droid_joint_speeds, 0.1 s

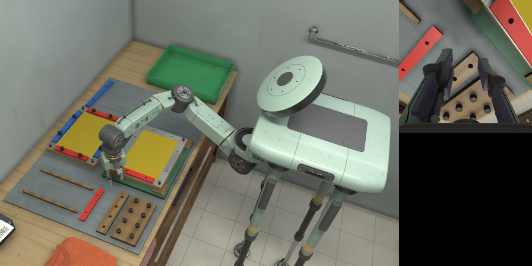R joints 19 111 -86 91 110 -94 118, 687 260 111, 0 -1 -100, -69 -72 0, 34. Torso joints 573. Base. Camera 139 1130 1457, 18 -67 -72, -93 -35 10

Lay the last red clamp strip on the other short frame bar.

[-0.49, 0.07, -0.31, -0.64, 0.07, 0.05, 1.10, 0.71, 0.001, 0.000, 0.000, 0.00]
